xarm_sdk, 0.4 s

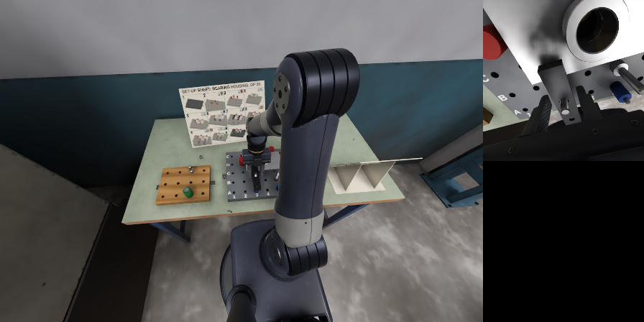R 365 55 82, -32 0 -95, 0 -100 0, 42. Base. Head -5 55. Camera 13 148 695, 57 -5 -82, -8 -100 0
arm.set_servo_cartesian([365.2, 55.0, 82.5, 179.9, 18.5, 0.0])
arm.set_gripper_position(321)
base.move(0.0, 0.0, 0.0)
head.move(-4.8, 55.0)

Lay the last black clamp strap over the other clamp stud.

arm.set_servo_cartesian([364.4, 55.0, 115.0, 179.8, 18.6, 0.0])
